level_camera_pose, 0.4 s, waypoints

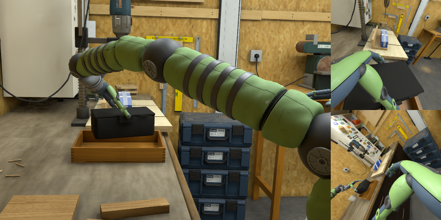R 514 197 1218, -94 24 -24, -24 4 97, 118, tips 15 -28 141, 23 110 144, 6 110 144. L -140 260 1256, 60 78 16, 31 -5 -95, 118, tips 15 25 142, 22 -115 143, 6 -116 142. Camera 413, 1 19 98, 100 -3 0
R629549555406524476476504597118t500500500i500500500m500500500 L465565564560578516531495405118t500500500i500500500m500500500

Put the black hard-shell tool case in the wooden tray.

R629549555406523476476504597118 L465575564560579515531495405111t501478505i499527504m500516501
